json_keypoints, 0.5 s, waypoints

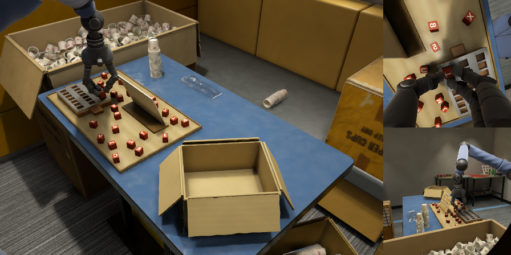R 581 -601 827, -5 4 -100, -43 90 5, 10, tips 0 -18 176, 15 20 179, -15 10 176. Base. Camera -432 -1117 1492, 77 13 -62, 16 -99 0
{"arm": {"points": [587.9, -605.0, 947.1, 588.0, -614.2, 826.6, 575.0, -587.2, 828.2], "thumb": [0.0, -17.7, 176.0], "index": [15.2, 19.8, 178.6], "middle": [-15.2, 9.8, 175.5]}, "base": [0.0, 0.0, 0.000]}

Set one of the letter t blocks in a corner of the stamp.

{"arm": {"points": [588.1, -605.1, 935.0, 586.2, -610.0, 814.7, 577.4, -591.6, 815.8], "thumb": [0.0, -10.6, 173.0], "index": [15.2, 7.9, 174.6], "middle": [-15.2, 9.7, 175.6]}}
